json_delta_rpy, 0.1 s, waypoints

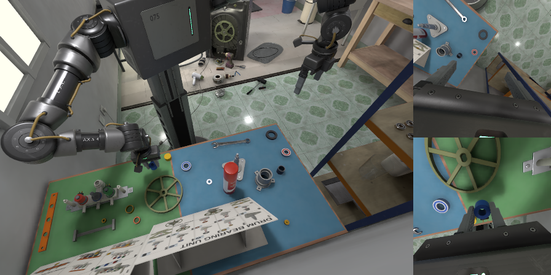R 305 -327 97, 0 1 -100, -43 -90 0, 33. L 564 288 384, 0 0 -100, 0 100 0, 110. Base. Camera 803 -339 852, -49 32 -81, 61 79 -6

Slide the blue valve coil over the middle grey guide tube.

{"right": {"position": {"x": -27.5, "y": -119.2, "z": 16.9}, "rotation": {"roll": -0.4, "pitch": -0.1, "yaw": -1.7}, "grip": 0.00}, "left": {"position": {"x": -0.4, "y": -0.1, "z": 0.2}, "rotation": {"roll": 0.0, "pitch": -0.1, "yaw": 0.0}}}
